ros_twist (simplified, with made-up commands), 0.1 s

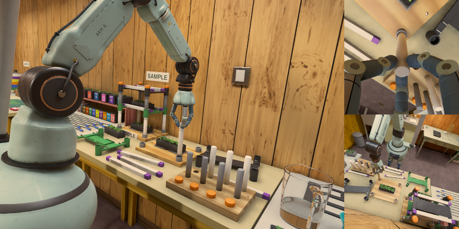R 482 -44 184, 0 0 -100, 26 -97 0, 14, tips 0 -15 144, 14 8 144, -13 7 144. Base. Camera -255 -554 401, 78 60 -19, 62 -78 8

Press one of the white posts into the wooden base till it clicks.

twist: {linear: {x: 0.000, y: 0.000, z: -0.054}, angular: {x: 0.00, y: 0.00, z: 0.00}}
gripper: {position: 0.017}
thumb: {thumb_x: 0.000, thumb_y: 0.000, thumb_z: 0.000}
index: {index_x: 0.000, index_y: 0.000, index_z: 0.000}
middle: {middle_x: 0.000, middle_y: 0.000, middle_z: 0.000}
cmd_vel: {linear: {x: 0.000, y: 0.000}, angular: {z: 0.00}}
